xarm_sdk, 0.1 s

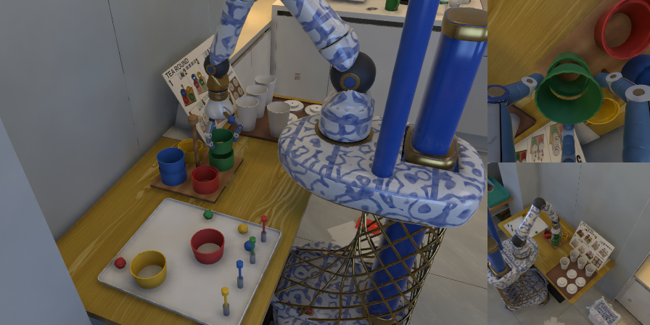R 444 -2 849, 1 0 -100, 95 32 1, 78, tips 0 -47 147, 41 23 146, -42 24 147. Base. Camera -36 970 1558, 30 -74 -60, -93 -37 -1
arm.set_servo_cartesian([444.1, -2.0, 848.6, 179.6, 0.2, 108.9])
arm.set_gripper_position(469)
arm.move_thumb(0.0, -46.6, 146.6)
arm.move_index(40.7, 23.1, 146.3)
arm.move_middle(-42.2, 23.8, 146.6)
base.move(0.0, 0.0, 0.0)

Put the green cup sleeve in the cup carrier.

arm.set_servo_cartesian([444.1, -1.9, 846.5, 179.5, 0.3, 108.9])
arm.set_gripper_position(382)
arm.move_thumb(0.0, -38.5, 145.2)
arm.move_index(30.8, 17.9, 144.9)
arm.move_middle(-30.6, 17.9, 144.6)
